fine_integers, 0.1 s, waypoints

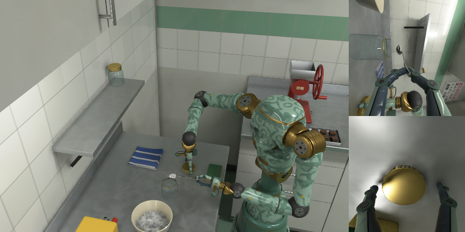R 302 -265 13, 0 0 -100, -33 -94 0, 83, tips 0 -49 96, 0 49 97. L 384 -73 130, 69 -71 17, -12 12 98, 0, tips 0 4 96, 0 -5 96. Camera 991 763 1118, -43 -72 -55, -86 52 -1
30218,-26534,1287,-30947,5331,-30,8320,0,-4939,9617,0,4922,9671,38448,-7325,12953,13231,5346,6424,0,0,410,9614,0,-476,9620

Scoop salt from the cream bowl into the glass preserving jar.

30208,-26540,1289,-30957,5334,-65,8320,0,-4940,9615,0,4984,9682,38567,-7480,13948,14261,5728,6152,0,0,-783,8918,0,931,8924
